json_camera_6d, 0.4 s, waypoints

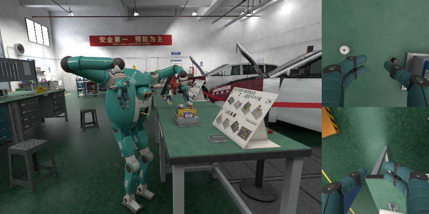R -196 -4 937, 16 98 -11, 13 9 99, 31, tips 0 -25 146, 12 24 147, -12 24 147. L 240 -62 1595, 18 98 9, 9 8 -99, 32, tips 0 25 146, 12 -24 147, -12 -24 146. Base. Camera 378, -3 -98 -19
{"right": {"position": [-0.196, -0.004, 0.937], "rotation": [-0.979, 0.171, 0.114, 0.130, 0.086, 0.988], "gripper": 0.031, "thumb": [0.000, -0.025, 0.146], "index": [0.012, 0.024, 0.147], "middle": [-0.012, 0.024, 0.147]}, "left": {"position": [0.240, -0.062, 1.595], "rotation": [0.979, -0.191, 0.077, 0.093, 0.079, -0.993], "gripper": 0.032, "thumb": [0.000, 0.025, 0.146], "index": [0.012, -0.024, 0.147], "middle": [-0.012, -0.024, 0.146]}, "base": [0.000, 0.000, 0.000]}

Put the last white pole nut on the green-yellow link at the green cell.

{"right": {"position": [-0.196, -0.004, 0.937], "rotation": [-0.977, 0.178, 0.115, 0.132, 0.088, 0.987], "gripper": 0.031, "thumb": [0.000, -0.025, 0.146], "index": [0.012, 0.024, 0.147], "middle": [-0.012, 0.024, 0.147]}, "left": {"position": [0.246, -0.033, 1.667], "rotation": [0.680, -0.154, 0.717, 0.732, 0.080, -0.677], "gripper": 0.032, "thumb": [0.000, 0.025, 0.146], "index": [0.012, -0.023, 0.146], "middle": [-0.012, -0.024, 0.146]}, "base": [0.000, 0.000, 0.000]}
